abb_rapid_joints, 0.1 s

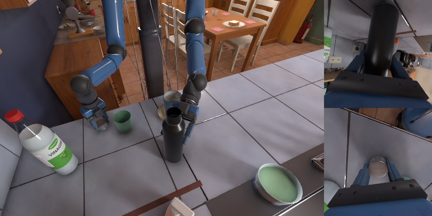R joints 32 13 88 0 -100 -60, 449 -450 21, 0 -1 -100, -46 89 -1, 48. L joints -27 40 39 52 -27 -60, 717 -193 124, 58 -69 -44, 77 64 0, 70. Torso joints 760. Camera 989 -322 559, -68 23 -70, 37 93 -5
T_ROB_R: MoveAbsJ [32.4,12.8,87.5,-0.2,-100.0,-60.1], vmax, fine, tool0;
T_ROB_R: g_MoveTo 48.2;
T_ROB_L: MoveAbsJ [-26.6,40.2,39.3,52.3,-27.2,-59.9], vmax, fine, tool0;
T_ROB_L: g_MoveTo 70.3;
Set_torso [760.3];

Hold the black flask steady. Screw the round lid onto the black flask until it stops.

T_ROB_R: MoveAbsJ [32.4,12.8,87.6,-0.2,-100.2,-60.5], vmax, fine, tool0;
T_ROB_R: g_MoveTo 36.9;
T_ROB_L: MoveAbsJ [-26.6,40.2,39.4,52.2,-27.3,-59.7], vmax, fine, tool0;
T_ROB_L: g_MoveTo 58.0;
